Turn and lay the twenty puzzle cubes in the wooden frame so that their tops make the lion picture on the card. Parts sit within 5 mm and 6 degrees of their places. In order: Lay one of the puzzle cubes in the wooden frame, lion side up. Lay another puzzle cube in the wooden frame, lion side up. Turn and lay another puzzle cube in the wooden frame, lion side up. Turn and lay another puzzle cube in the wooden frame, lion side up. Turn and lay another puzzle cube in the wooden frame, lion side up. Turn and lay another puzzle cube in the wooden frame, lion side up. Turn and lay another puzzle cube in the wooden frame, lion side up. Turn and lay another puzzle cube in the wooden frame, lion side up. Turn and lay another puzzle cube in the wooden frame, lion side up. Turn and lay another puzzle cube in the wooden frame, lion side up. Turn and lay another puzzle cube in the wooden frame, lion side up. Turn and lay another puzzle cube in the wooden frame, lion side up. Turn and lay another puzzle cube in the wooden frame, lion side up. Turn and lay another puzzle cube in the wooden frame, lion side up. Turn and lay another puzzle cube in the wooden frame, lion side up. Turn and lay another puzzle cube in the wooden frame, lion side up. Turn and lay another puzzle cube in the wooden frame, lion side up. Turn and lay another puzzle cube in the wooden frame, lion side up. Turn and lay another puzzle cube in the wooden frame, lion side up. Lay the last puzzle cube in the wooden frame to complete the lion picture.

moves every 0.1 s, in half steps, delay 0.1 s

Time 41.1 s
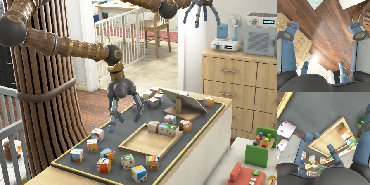C522 R474677615515598492588483456047t500467679i645500658m500534679r357500660e380567573 L597629862500600500460500408195t500610679i610500679m500390679r390500679e536592785

R379506476507498523500e437458498
R387512478508498521500r499500499e446466502
R411516484505498518500
R441514489503498512500
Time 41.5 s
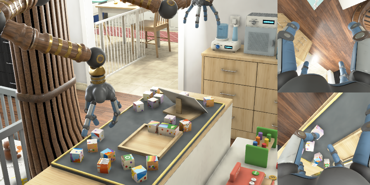C522 R450680610502600497590497457047t500467679i646500658m500534679r353500657e366559573 L597629862500600500460500408195t500610679i610500679m500390679r390500679e536593785

R472508494
hold
R497500501
hold
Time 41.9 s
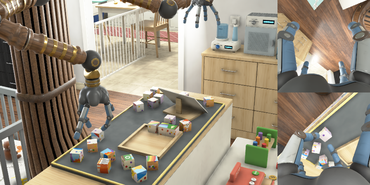C522 R447681609499600498591500458047t500467679i646500658m500534679r354500657e364559573 L598629862500600500460500408195t500610679i610500679m500390679r390500679e536593785

hold
hold
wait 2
R498516499
R498532499499502502500
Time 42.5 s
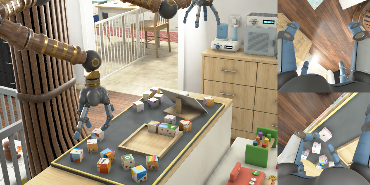C522 R447682609499600498591500458047t500467679i646500658m500534679r354500657e365560573 L598629862500600500460500408195t500610679i610500679m500390679r390500679e536593785

R497532501
R500524500498500499500t500502500m500496499
R497514501t500508500m500490499
R497506503t500504500m500497499
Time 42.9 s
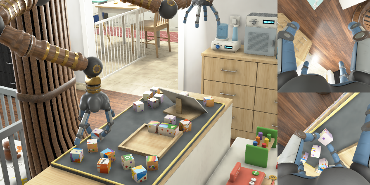C522 R447688609498600497590500457044t500468679i646500658m500532679r354500657e366564574 L598629862500600500460500408195t500610679i610500679m500390679r390500679e536593785

Rt500503499i496500503m500495498r504500503
Ri493500506m500496498r506500505
Rt500503498i493500506m500494498r508500506
Rt500503499i494500505m500495499r507500506
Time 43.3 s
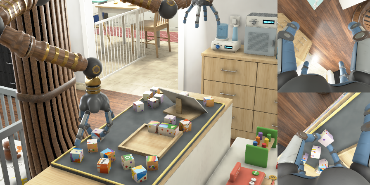C522 R447688609498600497590500457037t500471678i640500662m500528678r359500662e366565574 L598629862500600500460500408195t500610679i610500679m500390679r390500679e536593785

R500494500i493500505r507500505
R499478502i494500504r506500505e506480496
R501462503500502500500i495500503r505500503
R509470509500514500500r503500502
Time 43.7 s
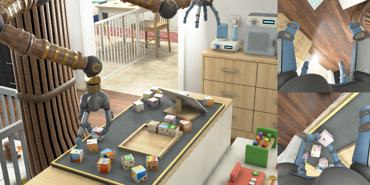C522 R447684609499600497590500457037t500471679i633500667m500528679r366500667e366561573 L598629862500600500460500408195t500610679i610500679m500390679r390500679e536592785

R521490516502532501500
R543500530503556499500
R561500540501578498500e539576506
R569500546502588496500e547584512
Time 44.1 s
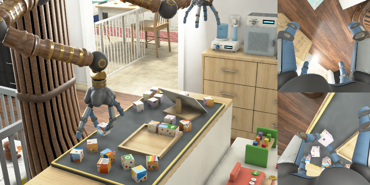C522 R456683615498600499565500424037t500471679i632500668m500528679r368500668e370572574 L597629862500600500460500408195t500610679i610500679m500390679r390500679e536593785

R572498550502590496500e550584516
R570498549500590496500e552586521
R566500547500588496500e551586527
R566504547500588496500e553586533
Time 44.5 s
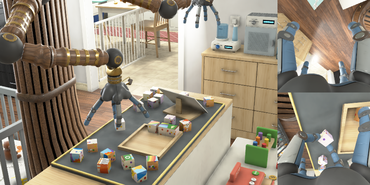C522 R470683624500600500511500401037t500471679i632500668m500528679r368500668e378586577 L598629862500600500460500408195t500610679i610500679m500390679r390500679e536593785

R565510547497586497500e558584537
R549514537497566497500e549566533
R533512524497544497500
R524506506499522497500
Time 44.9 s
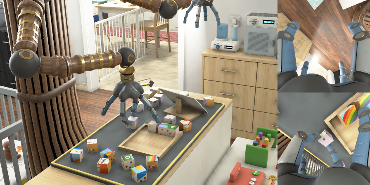C522 R483685633501600499456500410037t500471679i632500668m500528679r368500668e389603584 L598629862500600500460500408195t500610679i610500679m500390679r390500679e536593785

R522502495
R522492486
R523484484
R527484484
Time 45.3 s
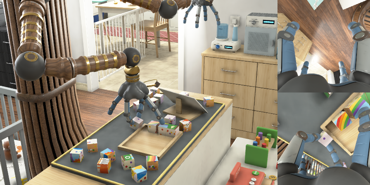C522 R489684631502600499450500413037t500471679i632500668m500528679r368500668e394605586 L598629862500600500460500408195t500610679i610500679m500390679r390500679e536593785

R532490482e529488498
R530500483e529490498
R527506484499500497500
R517508488
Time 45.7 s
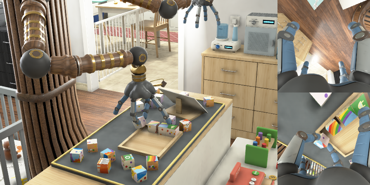C522 R496684627502600499451500413037t500471679i632500668m500528679r368500668e399604586 L598629862500600500460500408195t500610679i610500679m500390679r390500679e536593785

R507508494499500497500
R500508500
R497508501m500497498
R497506501t500501500m500499500
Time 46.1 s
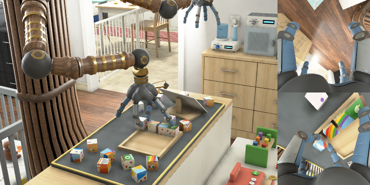C522 R497686626503600498451500413037t500472679i632500668m500528679r368500668e399604586 L598629862500600500460500408195t500610679i610500679m500390679r390500679e536593785

Rt500499500m500501500
Rm500501500
Rt500498500m500502500
Rt500497500m500502500
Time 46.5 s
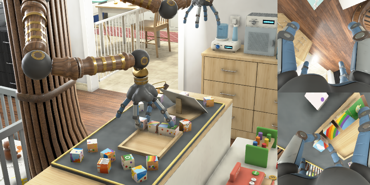C522 R497686626503600498451500413040t500470679i632500668m500529679r368500668e399605586 L598629862500600500460500408195t500610679i610500679m500390679r390500679e536593785

Rt500496500m500503500
Rt500498500i506500496m500503500r494500496
Rt500499500i510500493r490500493
Ri510500493r489500492
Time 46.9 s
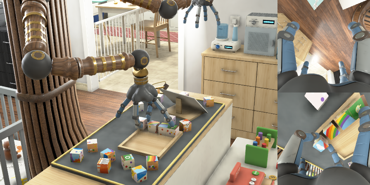C522 R497686626503600498451500413046t500467679i634500666m500532679r365500666e399605586 L598629862500600500460500408195t500610679i610500679m500390679r390500679e536593785

Ri508500494m500501500r492500494
R493494501i505500496r495500496
R489490504501500503500
R486490507503500503500i502500498r498500498
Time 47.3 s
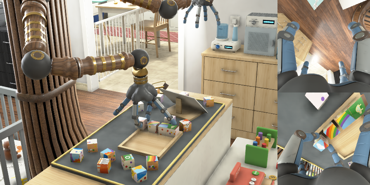C522 R496685627502600499450500413047t500467679i644500659m500533679r355500659e399604586 L598629862500600500460500408195t500610679i610500679m500390679r390500679e536593785

R485488509503500503500t500502500m500498500
R489492506503500503500t500508500m500492500
R495496502501500503500t500504500m500497500
Rt500503499i497500503m500494498r504500503
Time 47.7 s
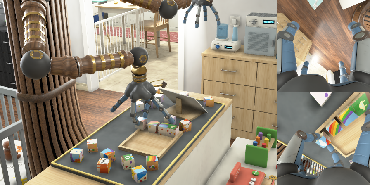C522 R494684628500600500451500413038t500472679i646500658m500529679r354500658e399604586 L598629862500600500460500408195t500610679i610500679m500390679r390500679e536593785

Rt500502498i493500506m500495497r506500505
Rt500504499i492500506m500494498r508500506
Rt500504499i494500505r507500506
R497496501i494500505m500496499r507500505
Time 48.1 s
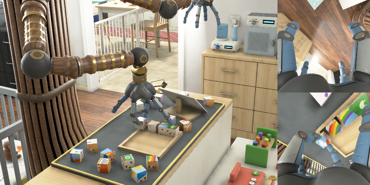C522 R495684628500600500451500413037t500472679i638500664m500528678r361500663e399604586 L598629862500600500460500408195t500610679i610500679m500390679r390500679e536593785

R497480501i494500504m500495498r506500504e509488495
R498462499i497500502e509480491
R505452498497500497500e509480491
R513454495494500493500i499500501r501500501e510482493
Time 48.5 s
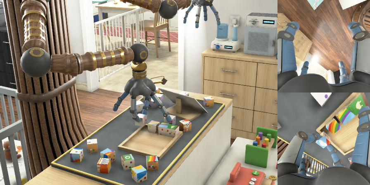C522 R495677628501600499450500413037t500472679i634500667m500528679r368500668e399601584 L598629862500600500460500408195t500610679i610500679m500390679r390500679e536593785

R516474494495500491500e508490497
R517496497495500491500
R510504498496500494500
hold
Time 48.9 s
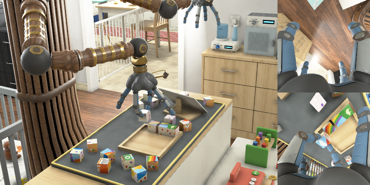C522 R499675627506600496450500413037t500472679i632500669m500528679r368500668e400600584 L598629862500600500460500408195t500610679i610500679m500390679r390500679e536593785

hold
hold
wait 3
R490502502502502501500
R485506504504504500500
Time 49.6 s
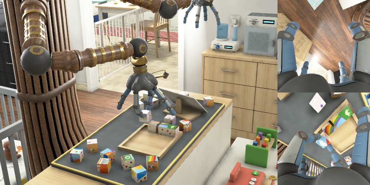C522 R499675627507600496450500413037t500472679i632500669m500528679r368500669e399600584 L598629862500600500460500408195t500610679i610500679m500390679r390500679e536593785

R488512503
R496518500502502501500
R504522495
R512524492
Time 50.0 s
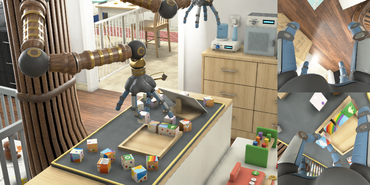C522 R497678627506600498448501414037t500472679i632500669m500528679r368500669e398603585 L597629862500600500460500408195t500610679i610500679m500390679r390500679e536593785

R513522491e516502503
R512518492
R509514495
R504512502
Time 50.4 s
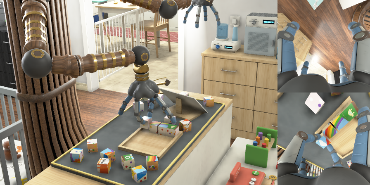C522 R501683625506600498448501414037t500472679i632500669m500528679r368500669e400604586 L598629862500600500460500408195t500610679i610500679m500390679r390500679e536593785

R498510504
R498508504
R501506503
R503504503
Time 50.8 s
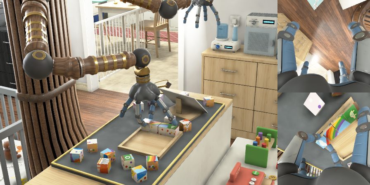C522 R501686626506600498448501414037t500472679i632500669m500528679r368500669e401605587 L598629862500600500460500408195t500610679i610500679m500390679r390500679e536593785

R501502503
Rt500503499m500496499
Rt500501500m500499500
Rt500499500m500501500
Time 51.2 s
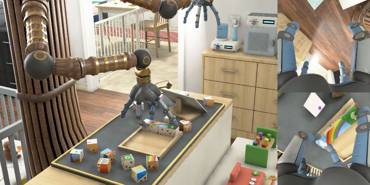C522 R502686626506600498448501414037t500472679i632500669m500528679r368500669e401605587 L598629862500600500460500408195t500610679i610500679m500390679r390500679e536593785

Rt500498500
Rt500498500m500502500
Rt500497500m500503500
Rt500497500m500503500
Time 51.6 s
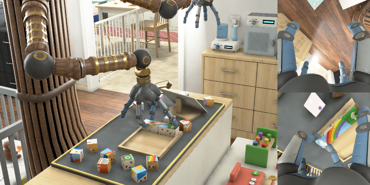C522 R502686627506600498448501414041t500470679i632500669m500530679r368500669e401605587 L598629862500600500460500408195t500610679i610500679m500390679r390500679e536593785

R497500501t500497500i505500497r495500497
Ri509500493r491500493
Ri510500492r489500492
Ri508500493r491500493
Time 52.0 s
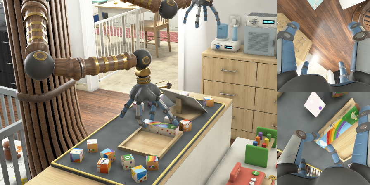C522 R502686627506600498448501414046t500467679i638500665m500533679r363500665e401606587 L598629862500600500460500408195t500610679i610500679m500390679r390500679e536593785

Ri506500495r494500495
Ri504500497
hold
Rr499500499
